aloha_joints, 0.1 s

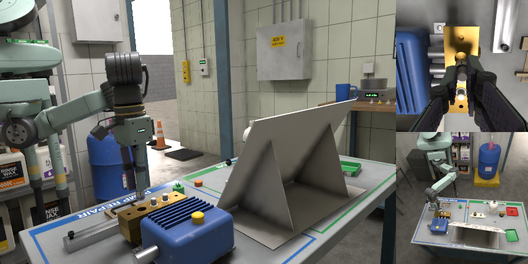R joints -38 107 85 76 75 98 63, 816 -15 135, 2 1 -100, -98 22 -1, 10. Torso joints 588. Base. Camera 1293 -399 361, -60 77 -20, 79 60 -6
[-0.665, 1.873, 1.484, 1.323, 1.312, 1.717, 1.101, 0.08, 0.588, 0.000, 0.000, 0.000]

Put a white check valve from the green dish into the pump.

[-0.649, 1.854, 1.503, 1.307, 1.322, 1.708, 1.108, 0.00, 0.588, 0.000, 0.000, 0.000]
